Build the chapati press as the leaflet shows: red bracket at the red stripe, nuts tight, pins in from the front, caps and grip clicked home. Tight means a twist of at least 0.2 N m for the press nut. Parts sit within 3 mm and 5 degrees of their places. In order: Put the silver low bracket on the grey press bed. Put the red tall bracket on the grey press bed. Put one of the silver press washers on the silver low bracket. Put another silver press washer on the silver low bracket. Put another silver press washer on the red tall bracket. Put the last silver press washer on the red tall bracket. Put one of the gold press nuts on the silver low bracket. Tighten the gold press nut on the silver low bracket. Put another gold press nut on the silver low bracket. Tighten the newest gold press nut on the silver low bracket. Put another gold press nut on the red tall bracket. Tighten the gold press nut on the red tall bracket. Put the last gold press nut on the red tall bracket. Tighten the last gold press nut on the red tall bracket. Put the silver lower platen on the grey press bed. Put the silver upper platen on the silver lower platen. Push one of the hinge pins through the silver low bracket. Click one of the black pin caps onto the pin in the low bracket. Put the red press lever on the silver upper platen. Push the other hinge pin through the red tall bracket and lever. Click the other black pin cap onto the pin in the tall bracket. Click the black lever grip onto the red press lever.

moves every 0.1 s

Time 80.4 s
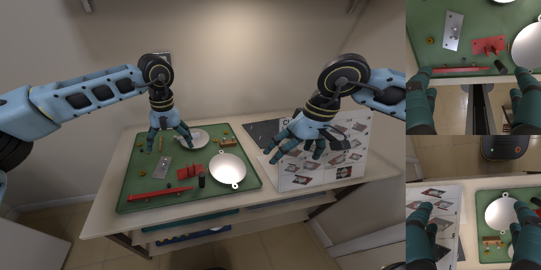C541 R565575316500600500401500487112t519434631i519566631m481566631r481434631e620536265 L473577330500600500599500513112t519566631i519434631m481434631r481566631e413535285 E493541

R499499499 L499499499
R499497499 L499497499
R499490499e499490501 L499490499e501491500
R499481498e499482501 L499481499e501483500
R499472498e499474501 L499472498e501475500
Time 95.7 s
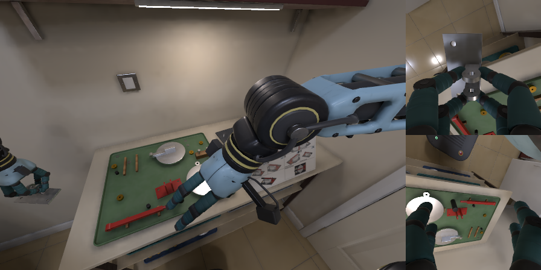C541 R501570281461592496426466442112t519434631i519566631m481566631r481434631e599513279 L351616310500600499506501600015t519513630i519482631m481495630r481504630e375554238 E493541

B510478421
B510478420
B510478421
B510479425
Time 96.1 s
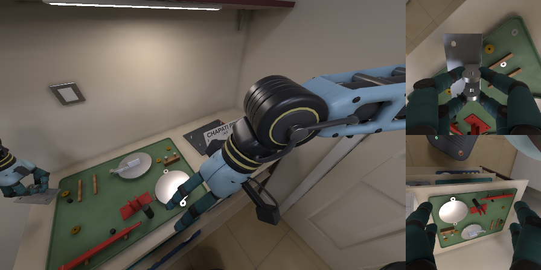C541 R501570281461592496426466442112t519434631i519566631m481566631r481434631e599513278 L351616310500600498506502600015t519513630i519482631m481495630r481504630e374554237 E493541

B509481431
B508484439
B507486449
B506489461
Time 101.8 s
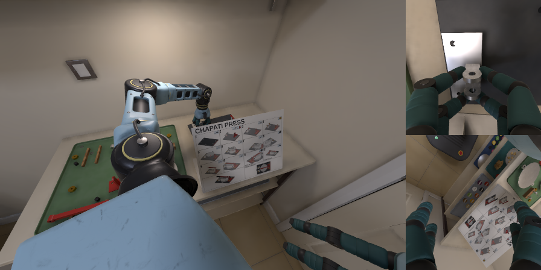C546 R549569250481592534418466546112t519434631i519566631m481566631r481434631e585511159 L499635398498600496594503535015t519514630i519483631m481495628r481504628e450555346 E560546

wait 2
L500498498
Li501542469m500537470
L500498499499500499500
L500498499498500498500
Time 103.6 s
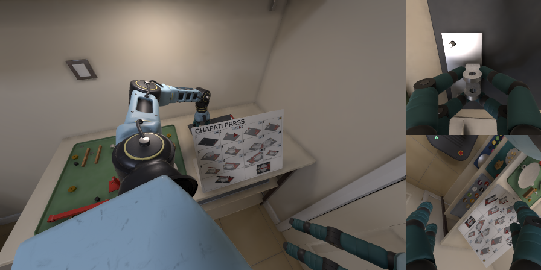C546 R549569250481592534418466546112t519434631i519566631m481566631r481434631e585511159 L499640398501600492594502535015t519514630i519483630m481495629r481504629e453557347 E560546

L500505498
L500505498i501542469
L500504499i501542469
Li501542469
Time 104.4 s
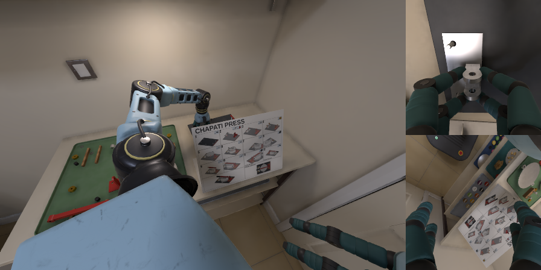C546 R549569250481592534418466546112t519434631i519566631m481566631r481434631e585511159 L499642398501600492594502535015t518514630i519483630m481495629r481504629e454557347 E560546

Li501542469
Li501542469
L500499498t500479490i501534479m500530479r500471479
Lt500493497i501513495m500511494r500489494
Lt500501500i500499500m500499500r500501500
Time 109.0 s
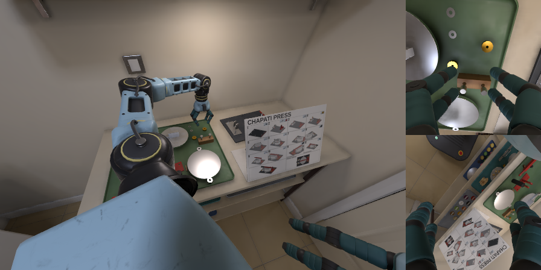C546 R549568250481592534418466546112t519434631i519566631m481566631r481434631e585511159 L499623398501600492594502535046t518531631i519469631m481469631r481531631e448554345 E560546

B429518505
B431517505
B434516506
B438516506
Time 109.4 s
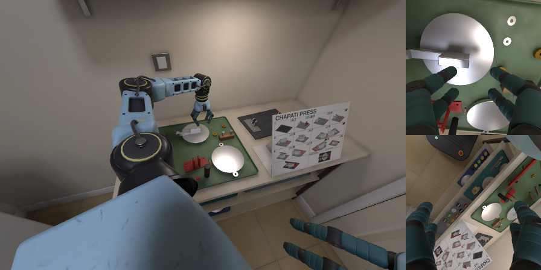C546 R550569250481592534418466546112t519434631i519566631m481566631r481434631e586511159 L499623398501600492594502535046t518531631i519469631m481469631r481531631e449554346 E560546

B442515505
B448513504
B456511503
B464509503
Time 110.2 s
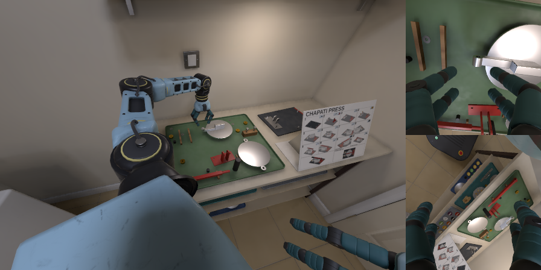C546 R550568250481592534418466546112t519434631i519566631m481566631r481434631e586512159 L499623398501600493594502535046t518531631i519469631m481469631r481531631e450554346 E560546

hold
hold
hold
hold
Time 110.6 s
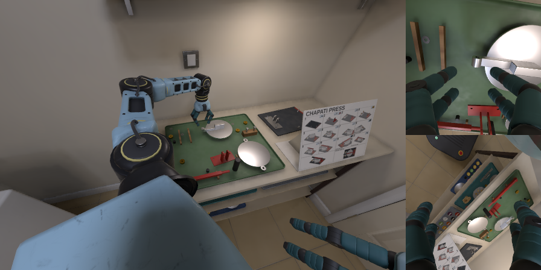C546 R549569250481592534418466546112t519434631i519566631m481566631r481434631e585511159 L499624398500600492594502535046t518531631i519469631m481469631r481531631e448554346 E560546

hold
hold
hold
L507496483501514500500
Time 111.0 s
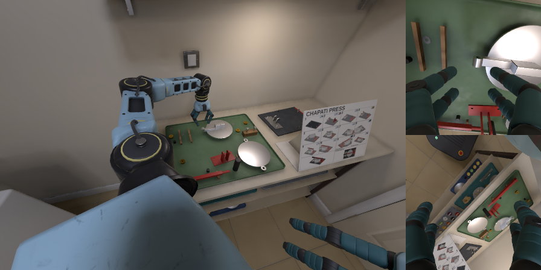C546 R550569250481592534418466546112t519434631i519566631m481566631r481434631e585511159 L499624398501600492594502535046t518531631i519469631m481469631r481531631e448554346 E560546

L512493467502529500500
L518491454502540499500
L519490450502544499500
L521490449501545499500
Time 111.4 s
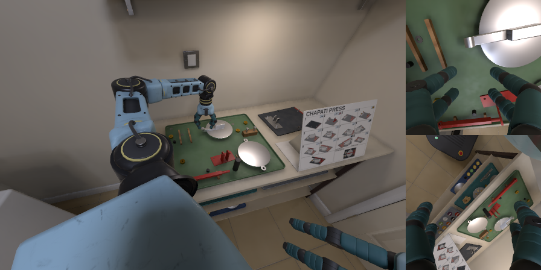C546 R549569250481592534418466546112t519434631i519566631m481566631r481434631e585511159 L504621386499600495600501498046t518531631i519469631m481469631r481531631e444553344 E560546

L523491449501545499500
L524491450501545499500
L525491449501545499500
L525490449501545499500
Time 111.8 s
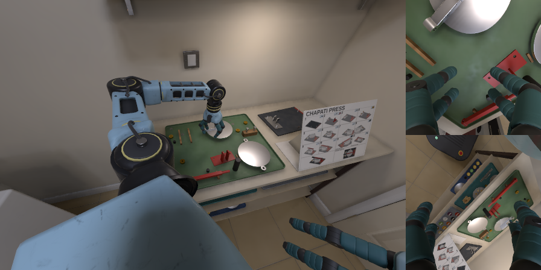C546 R549569250481592534418466546112t519434631i519566631m481566631r481434631e585511159 L512618370498600499586501449046t518531631i519469631m481469631r481531631e442553343 E560546

L526490447500545498500
L527490447500545498500
L526491450500542498500
L518494464500530499500
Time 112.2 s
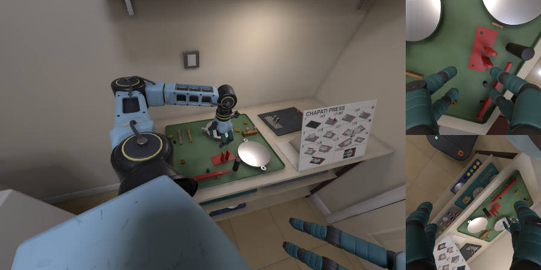C546 R549569250481592534418466546112t519434631i519566631m481566631r481434631e585511160 L521615353499600501550501413046t518531631i519469631m481469631r481531631e445553344 E560546

L510496480499516499500
hold
L500499497
hold
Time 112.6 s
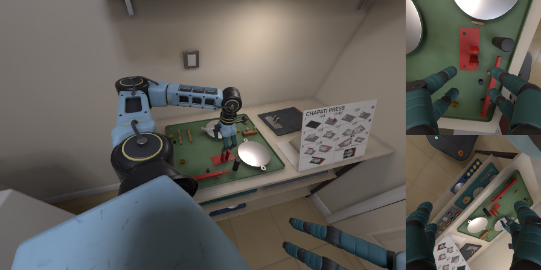C546 R549569250481592534418466546112t519434631i519566631m481566631r481434631e585511159 L523615348500600500537500407046t518531631i519469631m481469631r481531631e447553345 E560546

hold
L506520501500502500500
L511540503500503500500
L511557503
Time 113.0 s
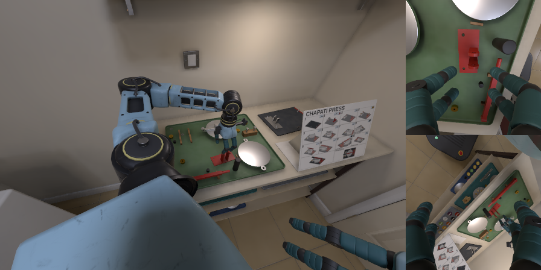C546 R549569250481592534418466546112t519434631i519566631m481566631r481434631e585511160 L525620349500600500536500407046t518531631i519469631m481469631r481531631e449554346 E560546

L507559502
L503550500
L500537498e509506503
L499520498e506501502
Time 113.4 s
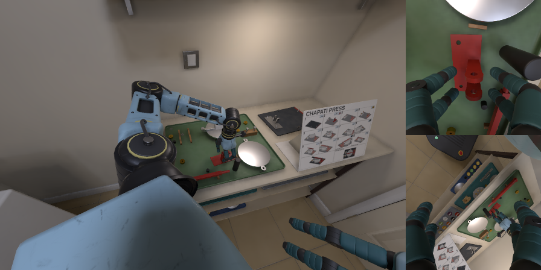C546 R549569250481592534418466546112t519434631i519566631m481566631r481434631e585511159 L527637349499600499535499406046t518531631i519469631m481469631r481531631e454558348 E560546

L499509499
hold
hold
hold
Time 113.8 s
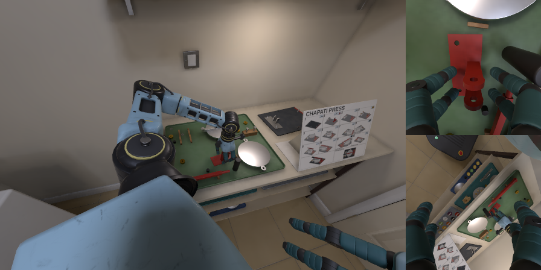C546 R549569250481592534418466546112t519434631i519566631m481566631r481434631e585511159 L527640350500600500535500406046t518531631i519469631m481469631r481531631e455557348 E560546

hold
Lt500495500i500505500m500504500r500496500
hold
Li500505500m500504500r500496500
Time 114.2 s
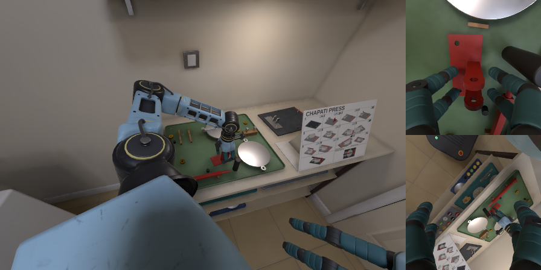C546 R549569250481592534418466546112t519434631i519566631m481566631r481434631e585511159 L527640350500600500535500406040t518528631i519472631m481472631r481529631e455557348 E560546

Lt500495500i500505500m500504500r500496500
Li500505500m500504500r500496500
Lt500495500i500505500m500504500r500496500
Lt500496500i500505500m500504500r500496500
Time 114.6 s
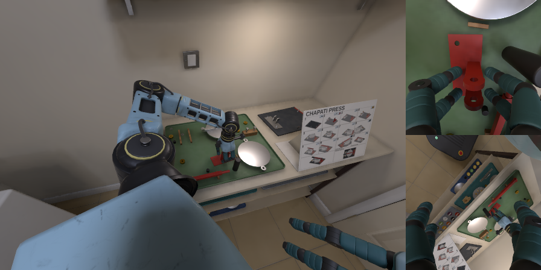C546 R549569250481592534418466546112t519434631i519566631m481566631r481434631e585511159 L527640350500600500535500406030t518523631i519477631m481476631r481525631e455557348 E560546

Lt500496500i500505500m500504500r500496500
Lt500496500i500505500m500504500r500496500
Lt500496500i500505500m500504500r500496500
Lt500496500i500505500m500504500r500496500
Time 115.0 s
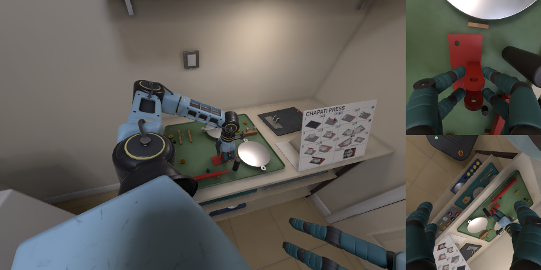C546 R549569250481592534418466546112t519434631i519566631m481566631r481434631e585511159 L527640350500600500535500406020t518518631i519482631m481480631r481520631e455557348 E560546

Lt500501500i500499500m500504500r500496500
Li500499500m500499501r500499501
Lt500488495i500518492m500515494r500485494
Lt500476489i500534481m500530483r500470483
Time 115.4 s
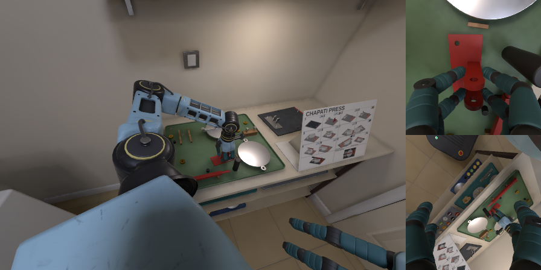C546 R549569250481592534418466546112t519434631i519566631m481566631r481434631e585511159 L527640350500600500535500406019t518518631i519483631m481484630r481516630e455557348 E560546

Lt500470483i500543470m500540472r500461472
Lm500529479r500472479
hold
Lt500472485r500473481
hold
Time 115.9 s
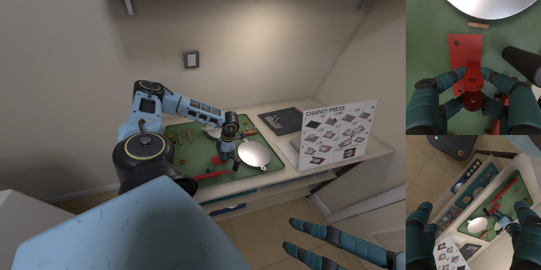C546 R549569250481592534418466546112t519434631i519566631m481566631r481434631e585511159 L527640350500600500535500406015t518515629i519484630m481495626r481505626e455557348 E560546

hold
L500492498
L500482498
L500466499
L499453499500499500500
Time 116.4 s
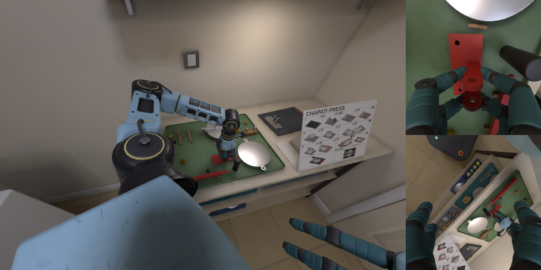C546 R549569250481592534418466546112t519434631i519566631m481566631r481434631e585511159 L527635350500600500535500406015t518515629i519484630m481495626r481505626e454556347 E560546

L496451501500493500500
L493457503500485500500
L489471507500474501500
L486482509500466501500
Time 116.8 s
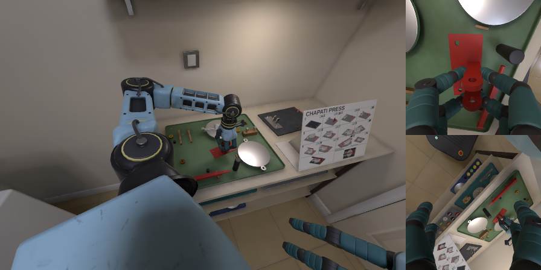C546 R549569250481592534418466546112t519434631i519566631m481566631r481434631e585511160 L525621351501600500548500412015t518515629i519484630m481495626r481505626e449554346 E560546

L483490511500460501500
L482493512500458500500i500543469
L481495512500457500500
L481495512500457501500
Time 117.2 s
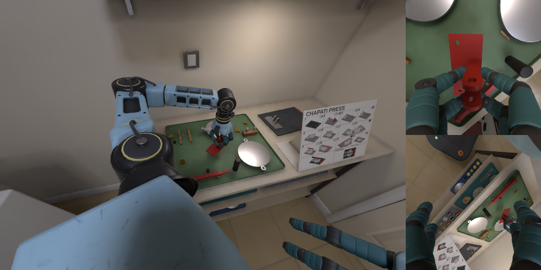C546 R549569250481592534418466546112t519434631i519566631m481566631r481434631e585511159 L519618355500600500583499443015t518515629i519484630m481495626r481505626e444553344 E560546

L482496511500457501500
L482496511500457501500
L482496511501457501500
L482496511501456501500
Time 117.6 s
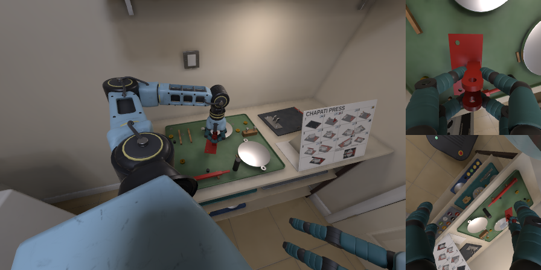C546 R549569250481592534418466546112t519434631i519566631m481566631r481434631e585511159 L513618359500600499600500490015t518515629i519484630m481495626r481505626e440552341 E560546

L481495511501456500500e487501493
L481495511500456500500e488501493
L481495512500457500500e489501493
L482496511500457500500e491499494
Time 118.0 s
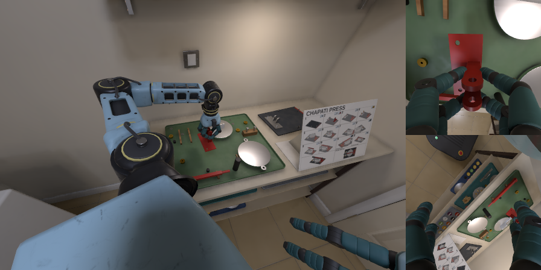C546 R549568250481592534418466546112t519434631i519566631m481566631r481434631e585511159 L507616363500600499592500540015t518515629i519484630m481495626r481505626e435552339 E560546

L483496511500457500500e491500494
L482496511500457501500e491500494
L482495511500457501500e492500494
L482495511500457501500e492500494
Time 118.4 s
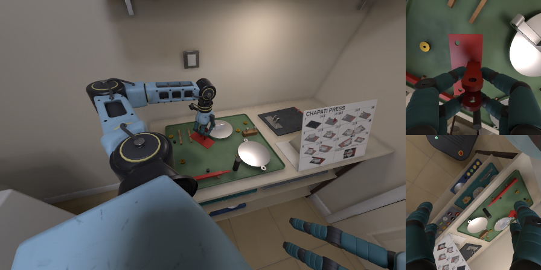C546 R550569250481592534418466546112t519434631i519566631m481566631r481434631e585511159 L501615368500600499561501579015t518515629i519484630m481495626r481505626e432552336 E560546

L482496511500456500500
L482496511500456500500
L482496511500456500500
L483495511500457501500
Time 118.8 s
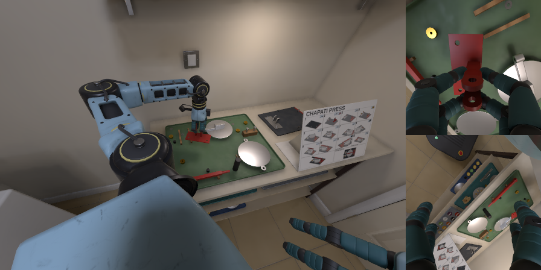C546 R550569250481592534418466546112t519434631i519566631m481566631r481434631e585511159 L495614372500600499515501599015t518515629i519484630m481495626r481505626e429551334 E560546

L483495512500457501500
L483495512500457501500e493501495
L482496512500457500500e493503494
L482495511501457500500
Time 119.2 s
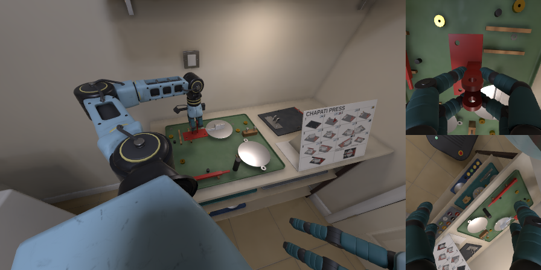C546 R550569250481592534418466546112t519434631i519566631m481566631r481434631e585511159 L490613376500600499465501594015t518515629i519484630m481495626r481505626e428552332 E560546

L482495512501457500500
L483495512500457500500
L483496512500456500500
L483496512500456500500
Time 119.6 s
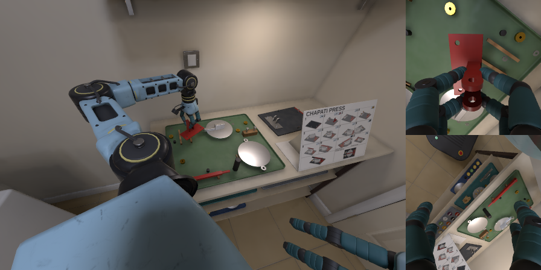C546 R550569250481592534418466546112t519434631i519566631m481566631r481434631e585511159 L484612381501600499424501565015t518515629i519484630m481495626r481505626e426551331 E560546

L482496512501456500500e496502497
L482495512501457500500
L482495512500457500500t500473486i500543468
L482495512500457500500
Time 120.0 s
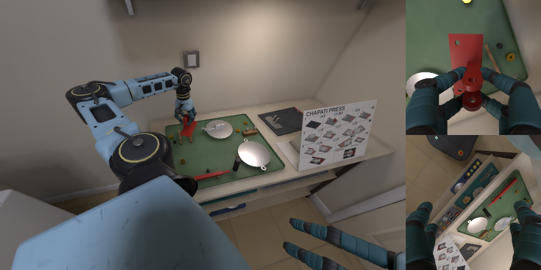C546 R550569250481592534418466546112t519434631i519566631m481566631r481434631e586511159 L478611385501600500402501520015t518515629i519484630m481495626r481505626e425551329 E560546

L482495512500456500500
L482496512501459500500
L487496508501471500500
L493497504501484500500
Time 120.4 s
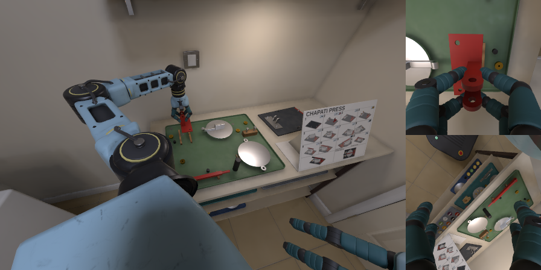C546 R550569250481592534418466546112t519434631i519566631m481566631r481434631e586511159 L473610389501600501404501474015t518515629i519484630m481495626r481505626e424551329 E560546

L498498500
L500499499500499500500
L500499498
hold
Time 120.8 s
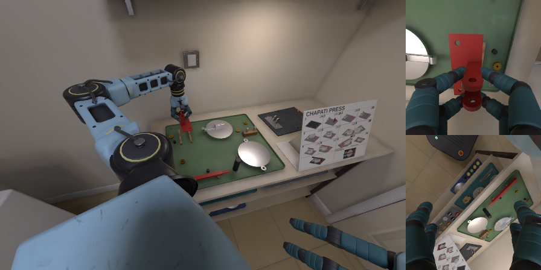C546 R550569250481592534418466546112t519434631i519566631m481566631r481434631e586511159 L472610390501600501405501469015t518515629i519484630m481495626r481505626e425550329 E560546

B501500500
B504499500
B509497500
B515496500
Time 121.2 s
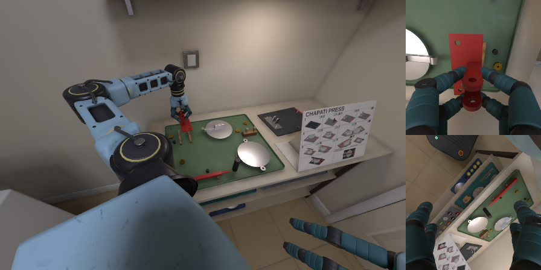C546 R550569250481592534418466546112t519434631i519566631m481566631r481434631e587511159 L473610390502600501405502469015t518515629i519484630m481495626r481505626e425551329 E560546

B521495500
B526493500
B530491501
B534490501
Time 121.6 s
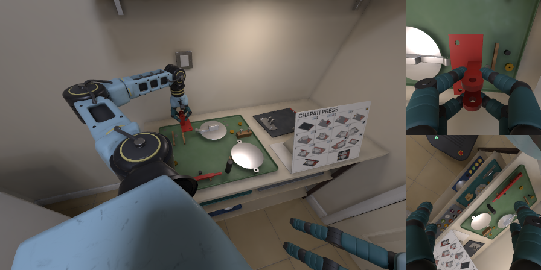C546 R550569250481592534418466546112t519434631i519566631m481566631r481434631e586511159 L472610390501600501405502469015t518515629i519484630m481495626r481505626e425550329 E560546

B539490500
B543488500
B547487500
B551486501
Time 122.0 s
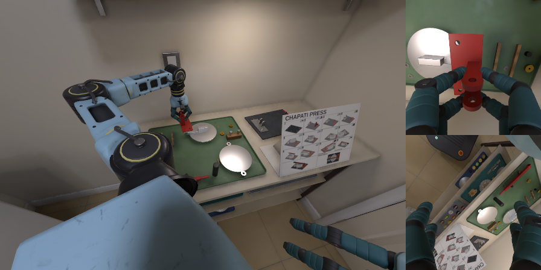C546 R550569250481592534418466546112t519434631i519566631m481566631r481434631e586511159 L472610390501600501405502469015t518515629i519484630m481495626r481505626e425550329 E560546

B555485501
B558484501
B560484500
B563483500
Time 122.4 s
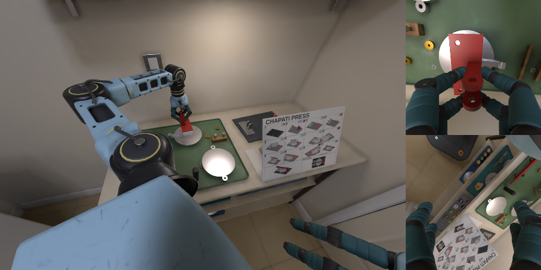C546 R550569250481592534418466546112t519434631i519566631m481566631r481434631e586511159 L472610390501600501405501469015t518515629i519484630m481495626r481505626e425550329 E560546

B565482500
B567482501
B568482501
B569481501
